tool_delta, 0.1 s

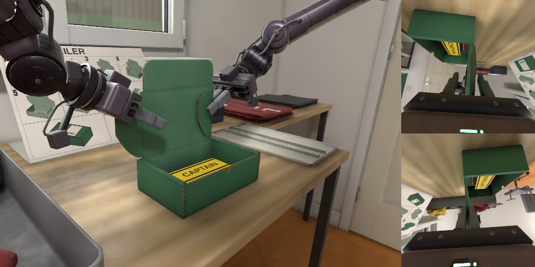R 25 134 627, -60 50 -62, 72 0 -70, 6. L -92 135 508, 60 50 62, -72 1 69, 45. Base. Camera 276, 1 30 95, 100 -4 0

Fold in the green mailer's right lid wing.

R501500501501500500494 L501500500500500500500 B500500500
